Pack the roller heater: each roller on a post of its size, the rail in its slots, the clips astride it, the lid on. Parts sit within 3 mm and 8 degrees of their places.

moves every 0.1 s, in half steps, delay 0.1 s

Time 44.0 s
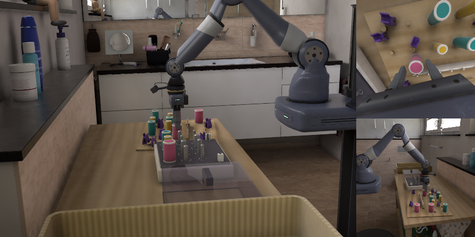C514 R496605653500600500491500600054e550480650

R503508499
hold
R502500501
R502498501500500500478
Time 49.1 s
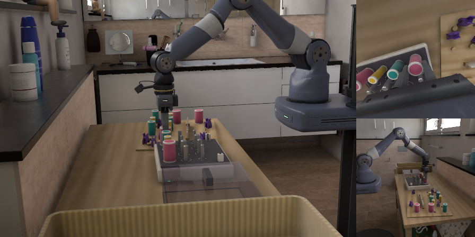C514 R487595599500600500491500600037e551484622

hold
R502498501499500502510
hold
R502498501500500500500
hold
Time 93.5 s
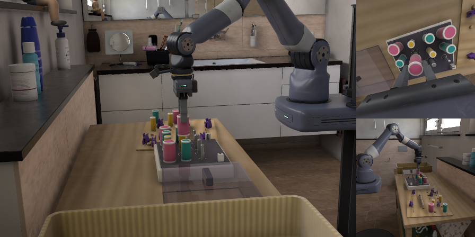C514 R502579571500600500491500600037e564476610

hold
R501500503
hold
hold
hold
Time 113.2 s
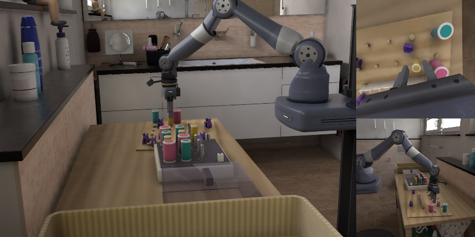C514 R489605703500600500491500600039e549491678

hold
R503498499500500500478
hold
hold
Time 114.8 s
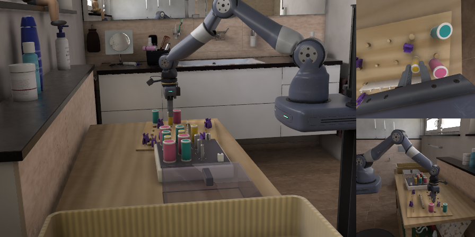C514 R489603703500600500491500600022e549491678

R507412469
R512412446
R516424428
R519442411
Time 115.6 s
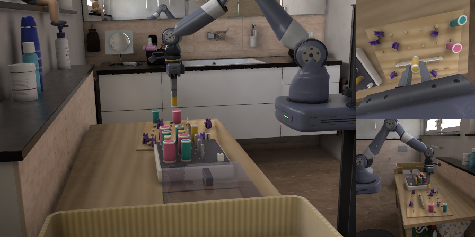C514 R495577673500600501491499600022e561469660

R522494391
R523496390
R522498391
R520500390
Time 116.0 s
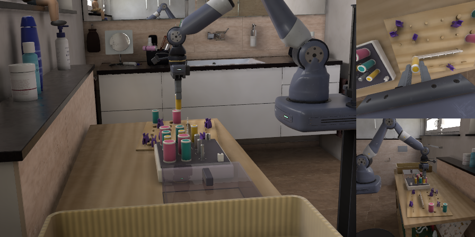C514 R499576649500600501491499600022e565465649

R521500393
R521498393
R521498393
R521498393
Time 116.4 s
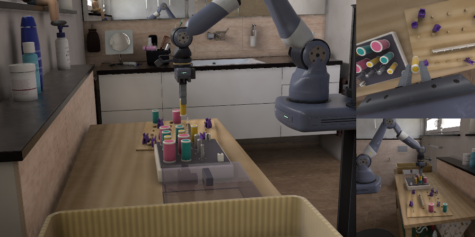C514 R503576625500600501491499600022e568463638

R521500393
R520500395
R520500395
R521498393
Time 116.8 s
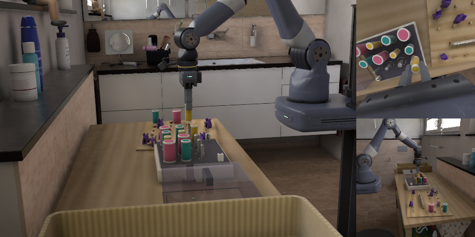C514 R508576602500600501491499600022e569464627

R521500393
R521500393
R521502393
R519502399
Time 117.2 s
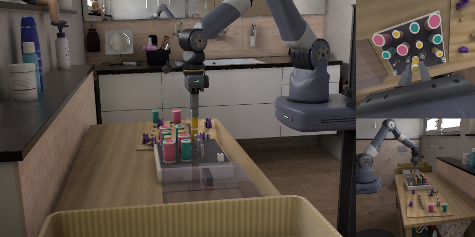C514 R512577578500600501491499600022e570468616

R518504410
R514506431
R510506457
R504508482
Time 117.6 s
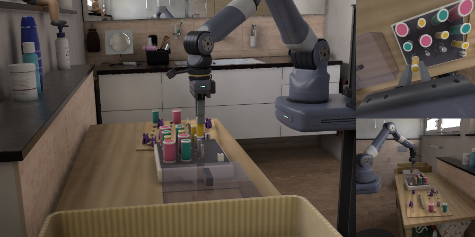C514 R515578560500600501491499600022e570473606

R502510497
R502512501
R502512501
hold
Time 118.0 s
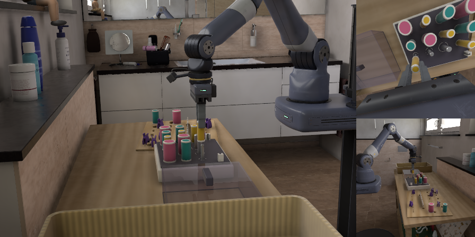C514 R516581558500600500491500600022e570475604

hold
hold
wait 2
R501498505
hold
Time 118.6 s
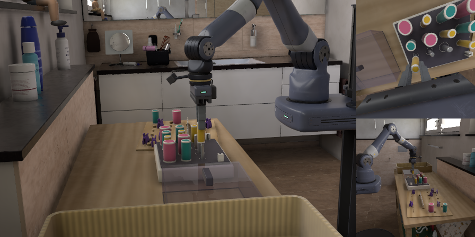C514 R516581558500600500491500600022e569475603

hold
hold
R503508502
R504518500
R503526502
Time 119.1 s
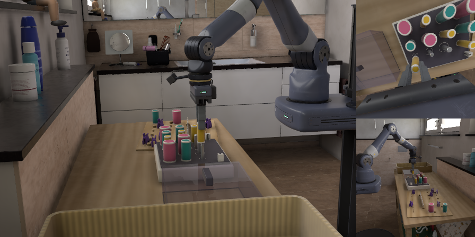C514 R516582559500600500491500600022e569475603

R502534501
R501544503
R501542503
R502534504
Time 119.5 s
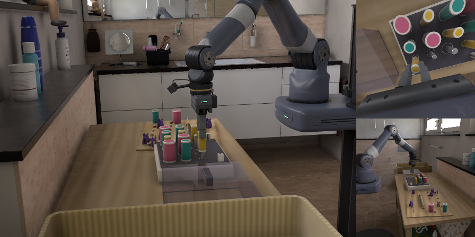C514 R516589558500600500491500600022e567478601

R501524503
hold
R501502503
hold
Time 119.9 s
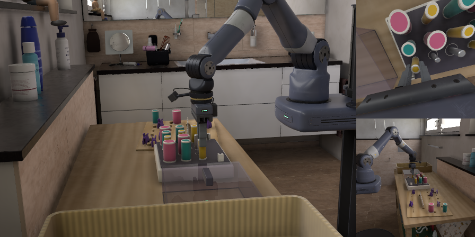C514 R516595558500600500491500600022e566481600

hold
R501498503
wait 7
R501498503500500500510
R501498503500500500509
R502498501
hold
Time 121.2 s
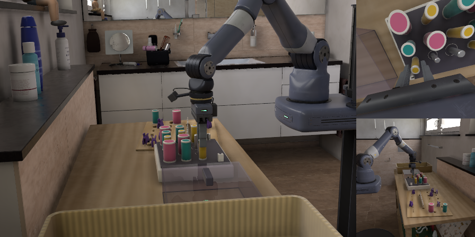C514 R516595559500600500491500600031e566481600

hold
hold
R501480503
R500458504
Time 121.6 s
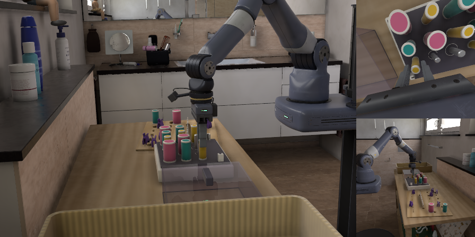C514 R516594558500600500491500600031e566481600

R500438516
R498432534500500500523
R494448567
R489470594
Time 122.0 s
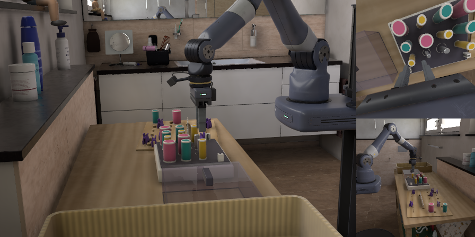C514 R515582563500600500491500600039e569475605

R488488608
R487494609
R489496610
R490496609
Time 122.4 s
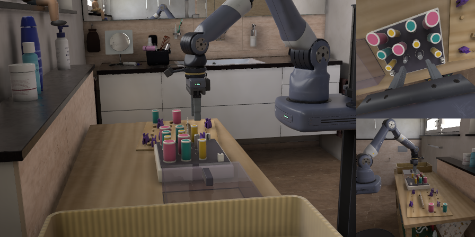C514 R512579586500600500491500600054e570468617

R489496610
R487498609
R489498610
R490498609
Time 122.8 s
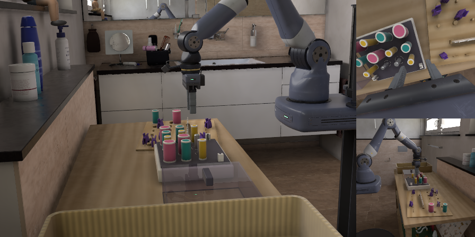C514 R510579609500600500491500600054e569464628

R489498606
R488500608
R487498609
R488498608
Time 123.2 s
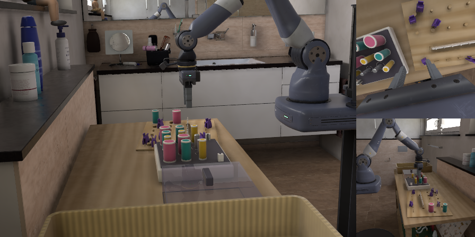C514 R507579633500600500491500600054e569463639

R489498606
R488500608
R488500605
R488498608
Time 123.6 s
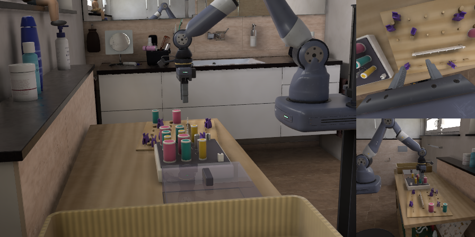C514 R504579656500600500491500600054e567463650

R488498608
R488500608
R488500608
R489498606
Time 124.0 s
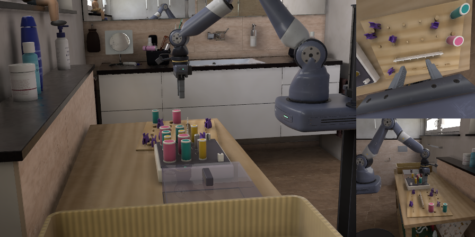C514 R501579679500600500491500600054e565467661

R488498608
R488502608
R489514603
R489530594
